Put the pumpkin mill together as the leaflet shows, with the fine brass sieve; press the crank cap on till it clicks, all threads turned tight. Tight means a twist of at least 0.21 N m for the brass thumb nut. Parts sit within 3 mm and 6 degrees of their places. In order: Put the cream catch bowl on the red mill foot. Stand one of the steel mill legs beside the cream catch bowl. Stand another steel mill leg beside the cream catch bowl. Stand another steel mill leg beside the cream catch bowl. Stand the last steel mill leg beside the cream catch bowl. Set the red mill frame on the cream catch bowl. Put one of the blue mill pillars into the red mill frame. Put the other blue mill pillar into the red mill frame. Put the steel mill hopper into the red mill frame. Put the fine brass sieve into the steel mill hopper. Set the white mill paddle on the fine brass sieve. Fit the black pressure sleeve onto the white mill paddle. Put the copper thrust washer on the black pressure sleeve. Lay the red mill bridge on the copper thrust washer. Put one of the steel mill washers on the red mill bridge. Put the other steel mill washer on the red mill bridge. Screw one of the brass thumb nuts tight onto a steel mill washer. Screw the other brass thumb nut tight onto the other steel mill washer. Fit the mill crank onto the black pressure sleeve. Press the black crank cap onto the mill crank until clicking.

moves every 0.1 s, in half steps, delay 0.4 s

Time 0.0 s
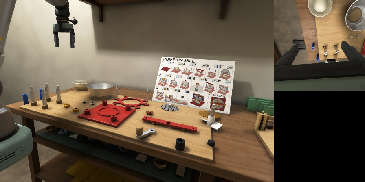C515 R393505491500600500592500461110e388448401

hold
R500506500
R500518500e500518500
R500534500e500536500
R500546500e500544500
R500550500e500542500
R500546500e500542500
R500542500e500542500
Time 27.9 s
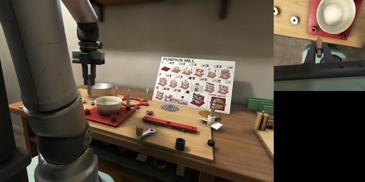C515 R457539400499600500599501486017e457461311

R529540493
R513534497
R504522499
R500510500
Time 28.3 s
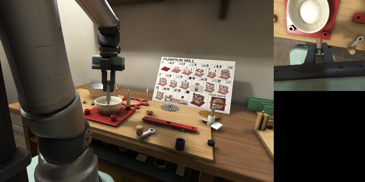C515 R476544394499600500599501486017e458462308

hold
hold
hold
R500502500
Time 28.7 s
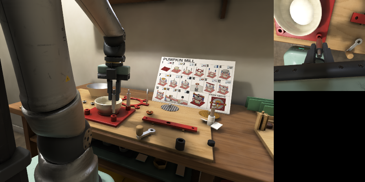C515 R480551393500600500599500486017e459461311

R499504502
R499506502
R500506500
R500506500
R500508500
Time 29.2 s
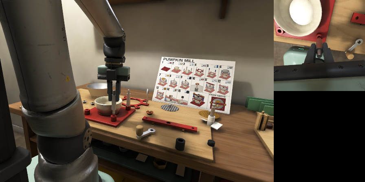C515 R480552393500600500599500486017e459461311

R500510500
R500510500
R500510500
R500508500
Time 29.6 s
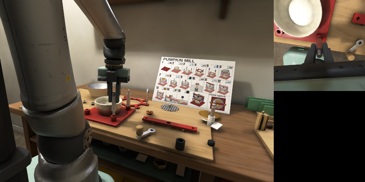C515 R480553393500600500599500486017e459461312

R500508500
R500510500
R500510500
R500510500
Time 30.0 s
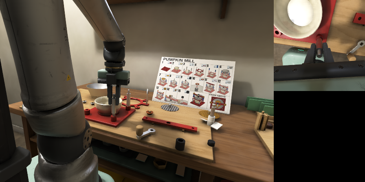C515 R480556393500600500599500486017e459461313

hold
hold
R500502500500500500515
hold
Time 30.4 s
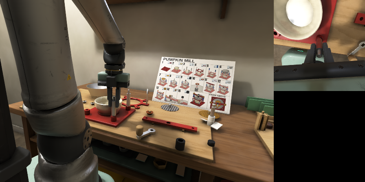C515 R480558393500600500599500486017e459461314

hold
hold
R500498500
R500486500
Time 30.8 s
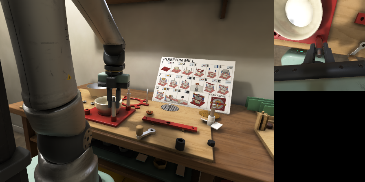C515 R480558393500600500599500486032e459460314

R499470502500500500506
R498454501
R495442503
R483442510
R468448520
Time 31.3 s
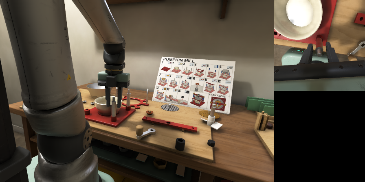C515 R480556393500600500599500486033e459461314

R447456533
R428464543
R416474550
R413480553
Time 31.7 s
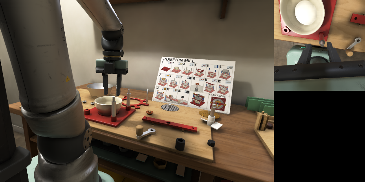C515 R477544395500600500599500486038e459462310

R411486554
R411490554
R409492554
R409494554
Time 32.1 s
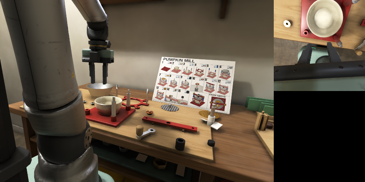C515 R461537405500600500599500486038e459460315

R409498554
R411500554
R411502554
R411506554
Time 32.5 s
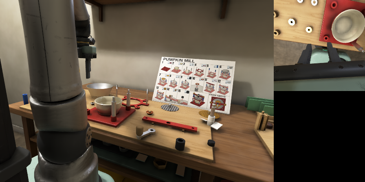C515 R440535416500600500599500486038e458459328

R411508554
R411510554
R411514554
R413520553
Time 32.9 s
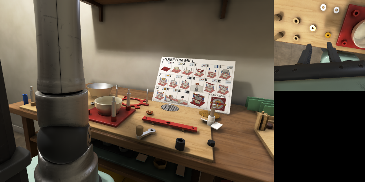C515 R420535428500600500599500486038e456460345

R418524548
R428526543
R442528536
R455528527
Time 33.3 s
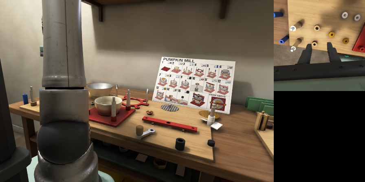C515 R400537440500600499599500486038e450464363

R472526517
R487522509
R497514503
hold
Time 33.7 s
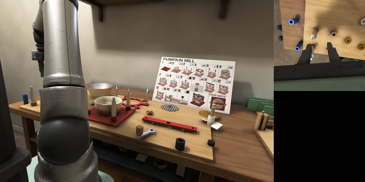C515 R386543449500600500599500486038e442472378

R500500500500498500500
hold
hold
R500512500
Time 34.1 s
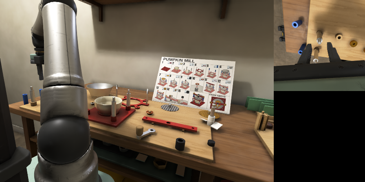C515 R383547451500600500599500486038e439475381

R502528501
R502540501
R500546500
R499544502
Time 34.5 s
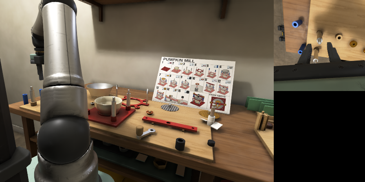C515 R383547451500600500599500487038e439475381

R500536500
R500526500502502501500
R500518500
hold
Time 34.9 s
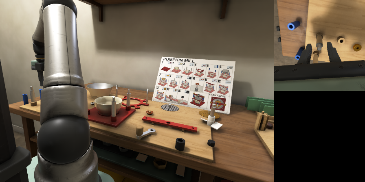C515 R383556451500600500599500487038e439476383

R500502500
R500500500500500500462
hold
hold
